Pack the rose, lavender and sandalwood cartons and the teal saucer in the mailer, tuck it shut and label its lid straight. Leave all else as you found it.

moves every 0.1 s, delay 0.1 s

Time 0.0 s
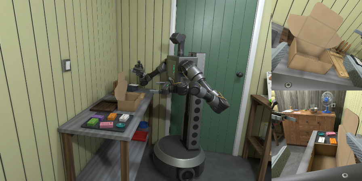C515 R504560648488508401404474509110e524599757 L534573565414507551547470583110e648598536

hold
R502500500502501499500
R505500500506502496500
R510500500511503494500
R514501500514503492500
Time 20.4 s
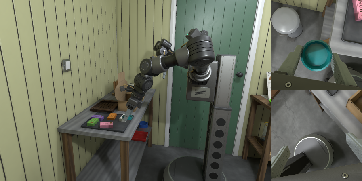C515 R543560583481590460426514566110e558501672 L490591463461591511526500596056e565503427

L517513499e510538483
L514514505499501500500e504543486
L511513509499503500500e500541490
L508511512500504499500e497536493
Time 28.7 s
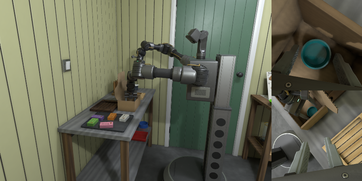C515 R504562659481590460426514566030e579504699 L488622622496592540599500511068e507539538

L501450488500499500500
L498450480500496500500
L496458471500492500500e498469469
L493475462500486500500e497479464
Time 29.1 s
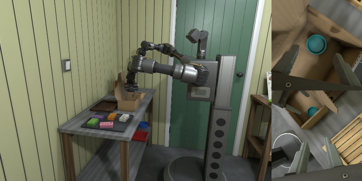C515 R504562659481590460426514566030e579504700 L488603615494591540599500515068e506526530

L490491456500482500500
L489500454500481499500
L488501453500480500500
L488501453500480500500
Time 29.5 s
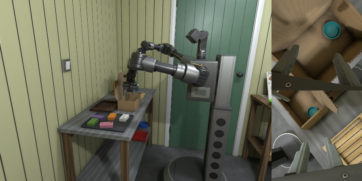C515 R504562658481590460426514566030e579504699 L484599597484591537592500539068e504521514

L489501453500481500497
L490501453500481500500
L489501453500481500500e504496468
L488501453500481500500
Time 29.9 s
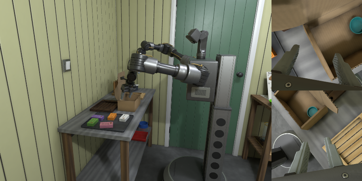C515 R504562658481590460426514566030e579504699 L479599578473591532577500564065e504521498

L488501453500480500500
L488503453500480500500
L487503453499480500500
L487504453499481500500
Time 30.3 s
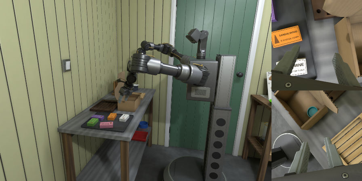C515 R504562658481590460426514566030e579504700 L474600558466591524556500583065e507521485

L485505453500480500500
L484507453500480500500e508502476
L482508455500480501500
L480510456500481501500
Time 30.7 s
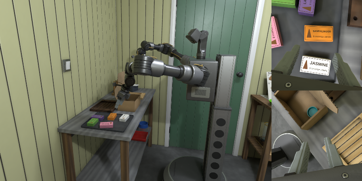C515 R504562658481590460426514566030e579504700 L468602538460591513531500595065e510522474

L478512457500481500500
L477514457500481500500
L477515460499482500500
L481512468499485501500
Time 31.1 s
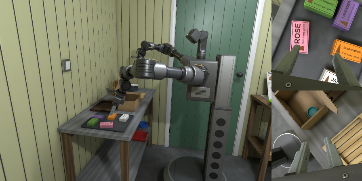C515 R504562658481590460426514566030e579504699 L459608520458591502503499600065e512526467

L487508477500490501500
L493503488500495501500
L498501496500498500500
hold
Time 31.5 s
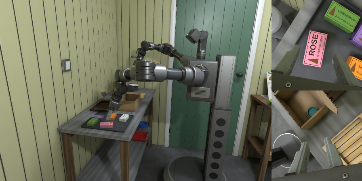C515 R504562658481590460426514566030e579504699 L454611512458590496490500600065e513529465

hold
hold
hold
L498510500
L496521500e497508504
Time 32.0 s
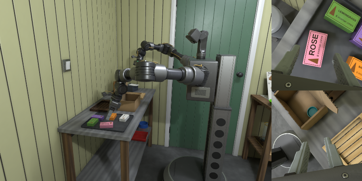C515 R504562658481590460426514566030e579504699 L454611512458591496490500600065e512529465

L495527499
L494526500
L496522499
L497517499
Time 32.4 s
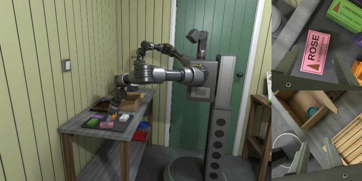C515 R504562658481590460426514566030e579504699 L452621512458591496490500600065e511534467

L498509500
L500503500
hold
L500500500500500500474
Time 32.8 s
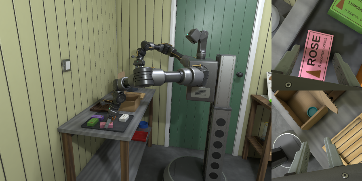C515 R504562658481590460426514566030e579504699 L451625512458591496490500600065e510537468

L500500500
hold
hold
hold
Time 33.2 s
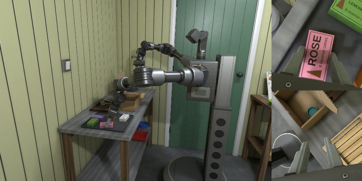C515 R504562658481590460426514566030e579504699 L451625512458591496490500600045e510537468

hold
L500499500500500500494
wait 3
L503488501
L506475503
L511466514500502500500
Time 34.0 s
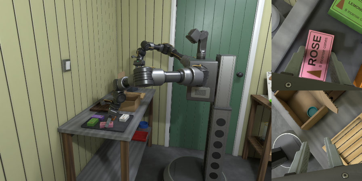C515 R504562658481590460426514566030e579504699 L451624512458591496490500600045e511536468

L515466527500503500500
L517471540499504500500
L518479548499505500500e490482532
L518484552500506500500e490483537
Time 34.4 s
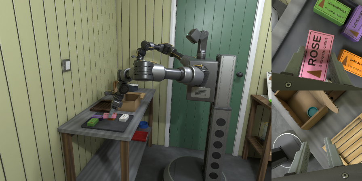C515 R504561658481590460426514566030e579504699 L457611522457590498494500600045e510528471

L519484553500506500500e492479540
L520486552500506500500e494478543
L519486552500506500500e496480543
L519490552500505499500
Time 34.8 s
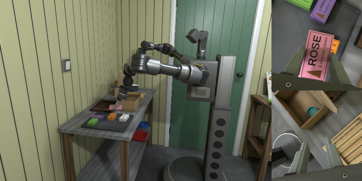C515 R504562658481590460426514566030e579504699 L464604544457590501503500600045e506520488

L519491553500505499500
R500500500 L519494553500506500500e501489547
L519496554501506500500e505485550
L520497554501506500500e506490549
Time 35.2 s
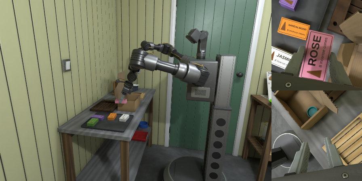C515 R504562658481590460426514566030e579504699 L472601565458591504510500599045e505515507

L520499554500506500500e507497547
L519501551500506500500
L517501549500506500500
L514500540500505500500
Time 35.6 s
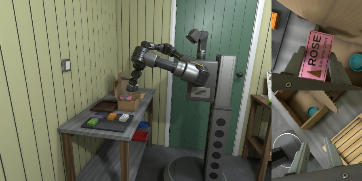C515 R504562659481590460426514566030e579504699 L480600588458591508519500598045e508513527

L511499529501503500500
L506499514
hold
hold
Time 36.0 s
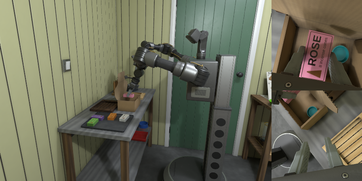C515 R504562659481590460426514566030e579504699 L485600601459591510523500597045e511514538

L500500500
hold
L499505501
L497514500
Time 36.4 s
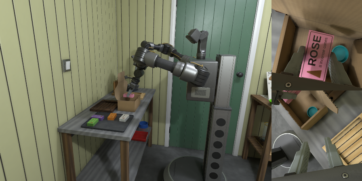C515 R504562658481590460426514566030e579504699 L485600601459591510523500597045e511514538

L495526500
L493536501
L492540502
L492538501e497525507
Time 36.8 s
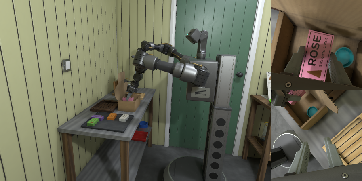C515 R504562658481590460426514566030e579504699 L483610601459591510523500597045e510521539

L494531501
L496522501500501501500
L498514501
L499507500
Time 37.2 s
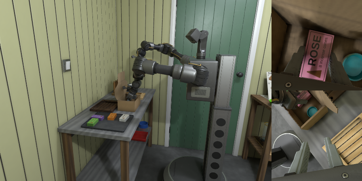C515 R504562658481590460426514566030e579504700 L480623601459591510524500597045e509530542

L499502500500499500512
hold
L501500500500500500500
hold
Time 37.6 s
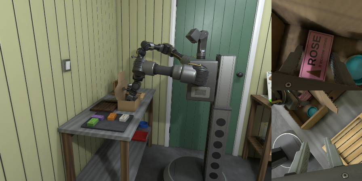C515 R504562658481590460426514566030e579504700 L480625602459590510523500597057e509532542

hold
hold
L502488499
L505475498
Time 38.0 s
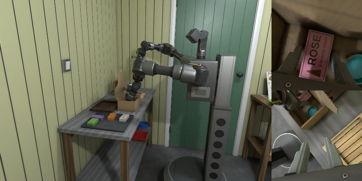C515 R504562658481590460426514566030e579504700 L480625602459591510524500597057e509532542

L507461498
L509455496
L505452490
L499458481500500500503
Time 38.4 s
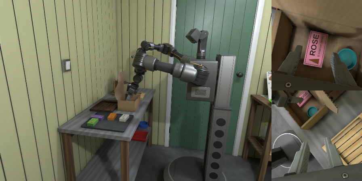C515 R504562658481590460426514566030e579504700 L483609600458590510524500597057e509522539

L489475467e497477466
L481494456e492492457
L475504452e490502452
L473507453e492505454
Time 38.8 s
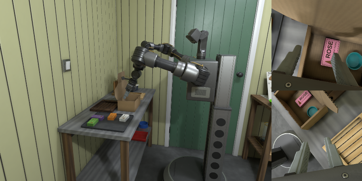C515 R504562659481590460426514566030e579504700 L478600586458590510524500597060e508513526

L472507454
L471507456500500500503
L469508456500501499500
L468510457
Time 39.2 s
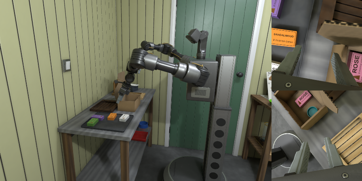C515 R504562659481590460426514566030e579504699 L466603567459590510524500597060e505516507

L467511458500501500500
L466511459e501509473
L467509462500501500500
L469508465
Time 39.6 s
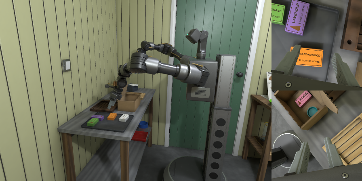C515 R504562658481590460426514566030e579504700 L452608549459591511525500597063e505520493

L475508471
L483506479
L491502490
L497500497499501500500
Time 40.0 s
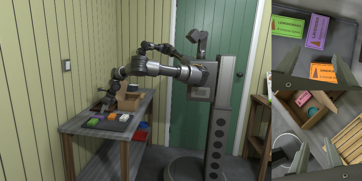C515 R504562658481590460426514566030e579504699 L442611539460591511526500597063e506524487

hold
hold
hold
L498510500
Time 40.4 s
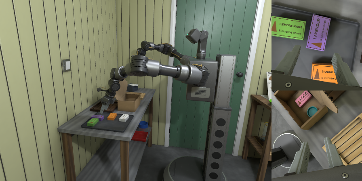C515 R504562659481590460426514566030e579504699 L442611538460591511527500596063e506524487

L496521501501499501500
L496528501
L495526502
L496522501
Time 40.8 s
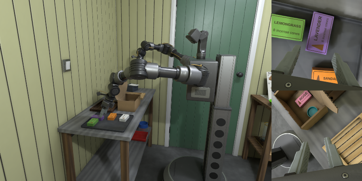C515 R504562658481590460426514566030e579504699 L441619539459591511526500597063e505529488

L497517501
L499510500
hold
hold
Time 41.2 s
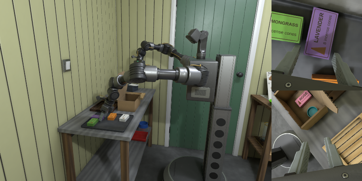C515 R504562658481590460426514566030e579504699 L439626539459591511526500597063e504534490

L500499500500500500477
hold
hold
hold
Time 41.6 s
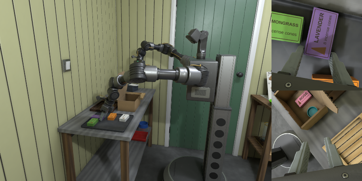C515 R504562658481590460426514566030e579504699 L439625539459591511526500597046e504534490

hold
hold
L500500500500500500494
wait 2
L502491500
L505481500
L511471500e504477493
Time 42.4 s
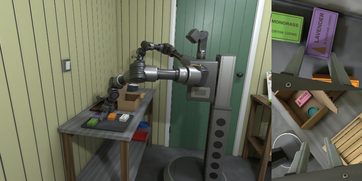C515 R504562658481590460426514566030e579504699 L440624539459591511526500597045e504534489

L519467499
L526469498
L528476497
L524483497
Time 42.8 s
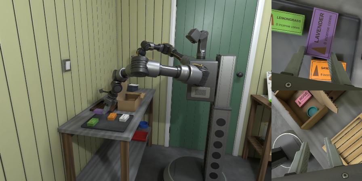C515 R504562659481590460426514566030e579504700 L447612539459590511526500597045e506524484

L518489498
L510494499
hold
hold
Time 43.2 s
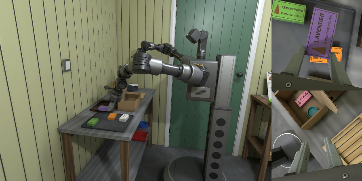C515 R504562658481590460426514566030e579504700 L454607538459591511526500597045e508520480

hold
L510496505
L521492511
L533488518
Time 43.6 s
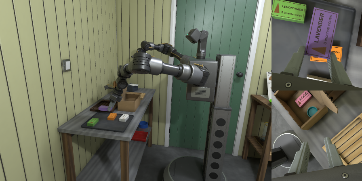C515 R504562658481590460426514566030e579504700 L456606538459591511526500597045e508520480

L539486523500499500500
L542486529e500480523
L539488533
L536491539499499499500
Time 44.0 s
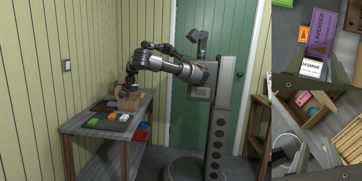C515 R504562658481590460426514566030e579504699 L471601547459590511525500597045e509514485

L531494543
L526497547
L522500549
L519502550e503497554
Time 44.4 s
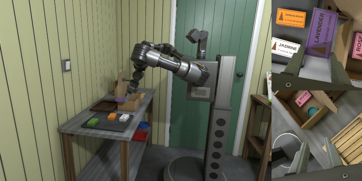C515 R504562658481590460426514566030e579504699 L484598565459591510524500597045e508509504

L516502550e506499553
L515502550e508501551
L514502546e509504546
L511502537e509503537
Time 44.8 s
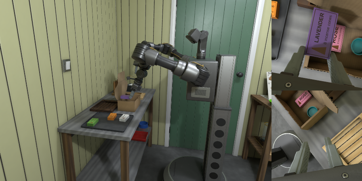C515 R504562658481590460426514566030e579504699 L491599586460591510524501597045e510509526

L508501526501499500500
L505501513
L502500504
hold
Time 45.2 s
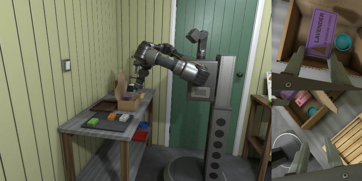C515 R504562659481590460426514566030e579504700 L495600598459591510523500597045e513510538

hold
hold
L498512501
L495525501
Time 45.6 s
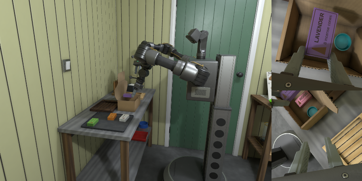C515 R504562658481590460426514566030e579504700 L495600598459591510523500597045e513510538

L493536502
L492538502
L494534502
L496523501
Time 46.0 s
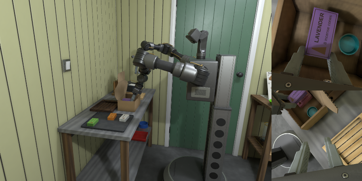C515 R504562658481590460426514566030e579504700 L492613599460591510523500597045e510520540

L498513500
L499506500500500501512
hold
hold
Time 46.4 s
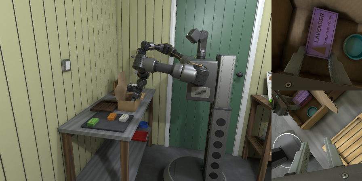C515 R504562658481590460426514566030e579504700 L491620599459591510523500597045e509525541

hold
hold
hold
L503487499
L505473498
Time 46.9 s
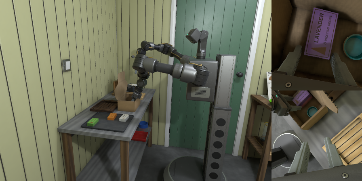C515 R504562658481590460426514566030e579504700 L491620599459591510523500597057e509525542

L507458496e505467491
L505453491500500500510e506462486
L493461477500499500500
L480478463500497500521
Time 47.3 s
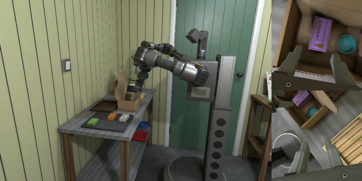C515 R504562659481590460426514566030e579504700 L493603596459590510523500597057e511514538

L470492454500497500500
L467499452500497500513
L467503452500497500500
L468505452500497500507e495504456
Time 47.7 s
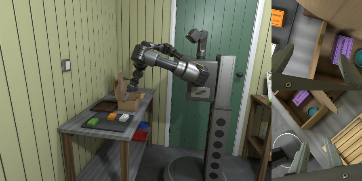C515 R504562658481590460426514566030e579504700 L480599577458590508519500598087e508510520

L467508453499497500500
L468511454500497500500
L469517456
L472521460
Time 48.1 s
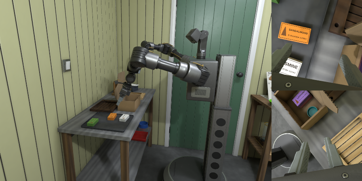C515 R504562659481590460426514566030e579504700 L467603558458591506515500599094e506513502

L478520468
L485514479
L493508489
hold
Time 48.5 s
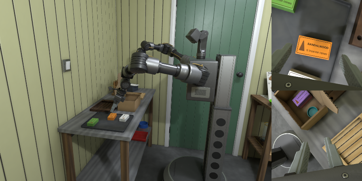C515 R504562658481590460426514566030e579504700 L459611546458591506515500599094e506520490

hold
hold
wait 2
L498510501500500500505
L496521501
